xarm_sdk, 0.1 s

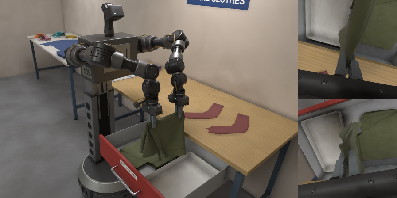R 604 -123 323, 13 -1 -99, -99 9 -14, 7. L 626 66 324, 14 -2 -99, -99 9 -14, 7. Base. Camera 1303 -851 968, -64 63 -44, 69 72 4
right.set_servo_cartesian([604.3, -123.4, 323.3, -172.2, -0.1, -95.1])
right.set_gripper_position(55)
left.set_servo_cartesian([626.2, 66.3, 323.6, -172.1, -0.2, -95.2])
left.set_gripper_position(53)
base.move(0.0, 0.0, 0.0)

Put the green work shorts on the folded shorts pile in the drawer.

right.set_servo_cartesian([610.8, -124.4, 308.2, -171.5, 0.0, -95.2])
right.set_gripper_position(43)
left.set_servo_cartesian([629.3, 66.0, 308.9, -171.4, -0.1, -95.2])
left.set_gripper_position(52)
